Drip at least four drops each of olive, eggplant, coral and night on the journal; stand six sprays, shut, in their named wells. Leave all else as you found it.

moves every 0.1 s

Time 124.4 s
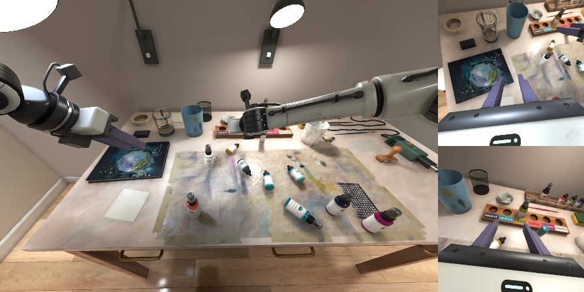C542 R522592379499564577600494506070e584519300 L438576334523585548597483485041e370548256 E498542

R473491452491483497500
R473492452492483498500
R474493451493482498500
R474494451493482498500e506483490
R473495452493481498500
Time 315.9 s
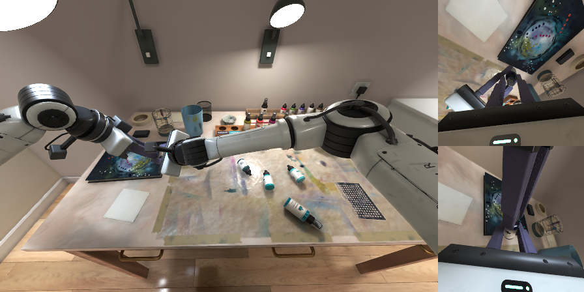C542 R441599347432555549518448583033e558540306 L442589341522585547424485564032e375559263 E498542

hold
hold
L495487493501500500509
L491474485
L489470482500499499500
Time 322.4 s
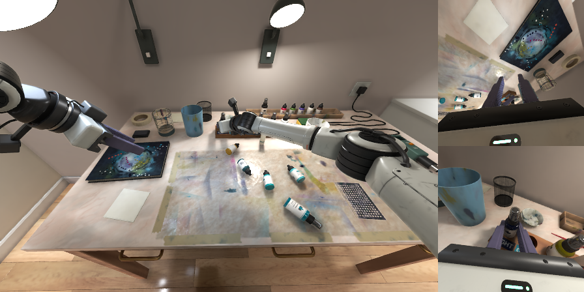C542 R503607410468555577592500538033e574554304 L438576334523585548424485563041e371553258 E498542

hold
hold
hold
hold
hold
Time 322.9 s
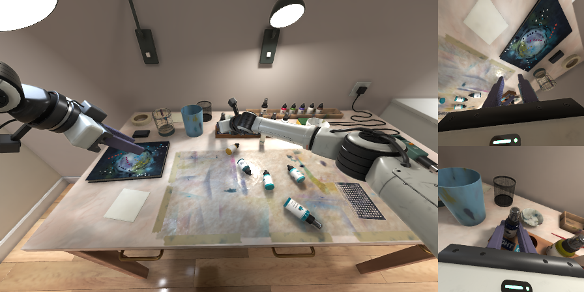C542 R503607410468555577592500538033e574554304 L438576334523585548424485563041e371553258 E498542

hold
hold
hold
hold
hold
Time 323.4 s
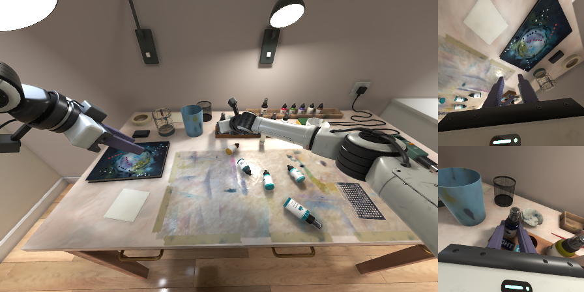C542 R503607410468555577592500538033e574554304 L438576334523585548424485563041e371553258 E498542

hold
hold
hold
hold
hold
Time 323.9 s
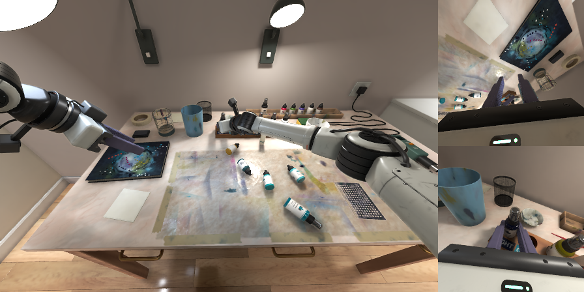C542 R503607410468555577592500538033e574554304 L438576334523585548424485563041e371553258 E498542

hold
hold
hold
hold
hold
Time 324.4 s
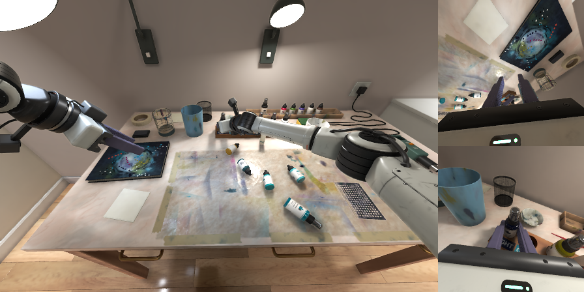C542 R503607410468555577592500538033e574554304 L438576334523585548424485563041e371553258 E498542

hold
hold
hold
hold
hold
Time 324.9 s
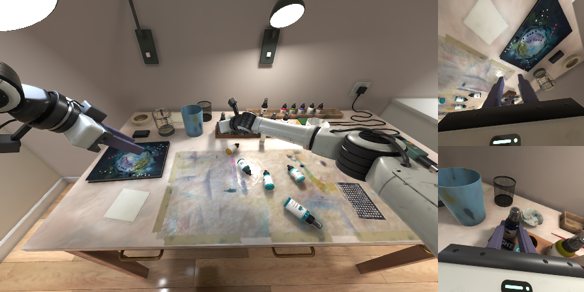C542 R503607410468555577592500538033e574554304 L438576334523585548424485563041e371553258 E498542

hold
hold
hold
hold
hold
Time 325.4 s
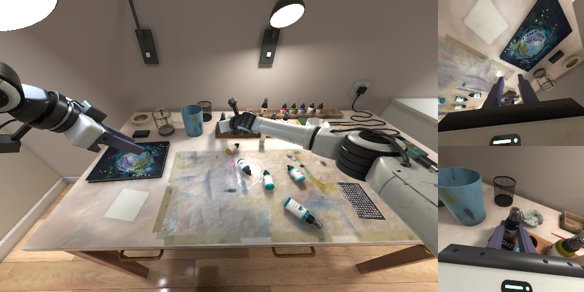C542 R503607410468555577592500538033e574554304 L438576334523585548424485563041e371553258 E498542

hold
hold
hold
hold
hold
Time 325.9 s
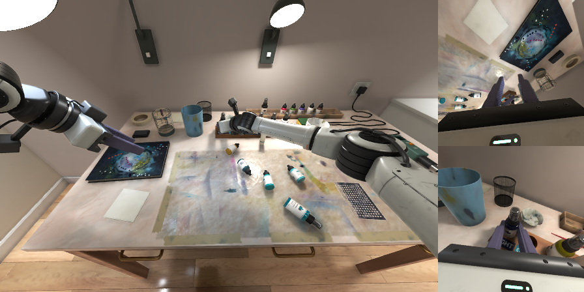C542 R503607410468555577592500538033e574554304 L438576334523585548424485563041e371553258 E498542

hold
hold
hold
hold
hold
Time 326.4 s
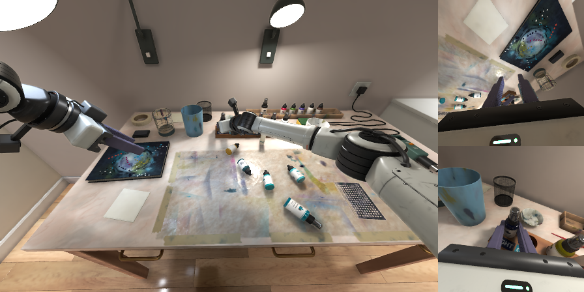C542 R503607410468555577592500538033e574554304 L438576334523585548424485563041e371553258 E498542

hold
hold
hold
hold
hold
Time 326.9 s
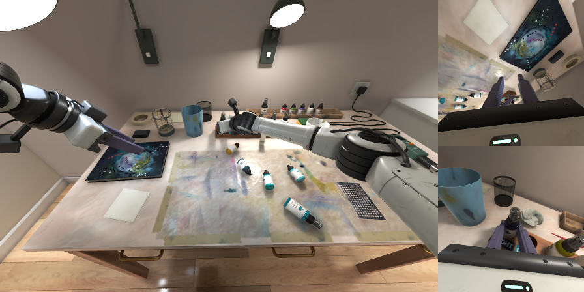C542 R503607410468555577592500538033e574554304 L438576334523585548424485563041e371553258 E498542

hold
hold
hold
hold
hold
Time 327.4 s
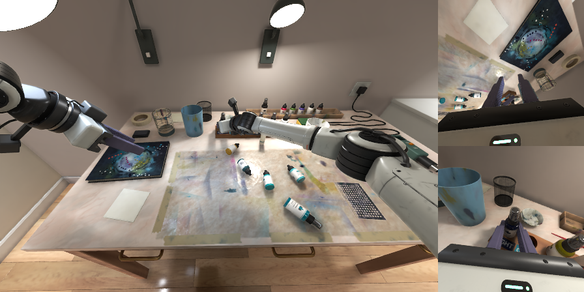C542 R503607410468555577592500538033e574554304 L438576334523585548424485563041e371553258 E498542

hold
hold
hold
hold
R501502500500500500510
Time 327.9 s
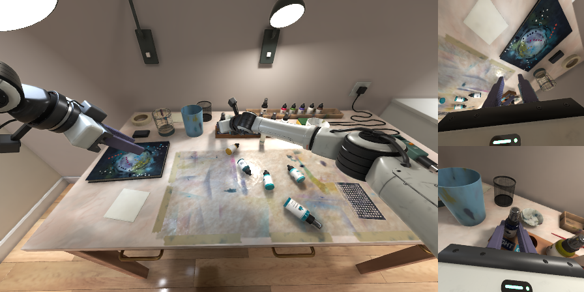C542 R503607410468555577592500538033e574554304 L438576334523585548424485563041e371553258 E498542

hold
hold
hold
R500500500
hold
